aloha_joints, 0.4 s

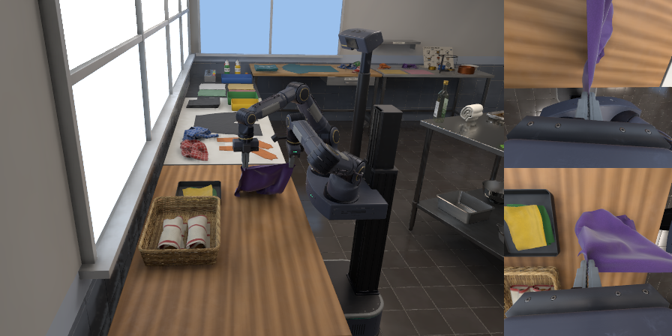R joints -47 54 -18 61 -3 78 121, 499 91 188, 0 -1 -100, -100 -8 0, 2. L joints 46 50 106 125 130 -85 -99, 292 93 192, 0 -24 -97, 0 -97 24, 2. Torso joints 490. Base. Camera 616 1813 905, -8 -92 -39, -100 8 2
[0.797, 0.876, 1.854, 2.178, 2.273, -1.488, -1.730, 0.02, -0.812, 0.936, -0.309, 1.070, -0.046, 1.362, 2.107, 0.02, 0.490, 0.000, 0.000, 0.000]

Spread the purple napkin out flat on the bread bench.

[0.938, 0.948, 1.890, 2.240, 2.234, -1.480, -1.792, 0.00, -0.825, 0.999, -0.300, 1.040, -0.036, 1.334, 2.137, 0.04, 0.490, 0.000, 0.000, 0.000]
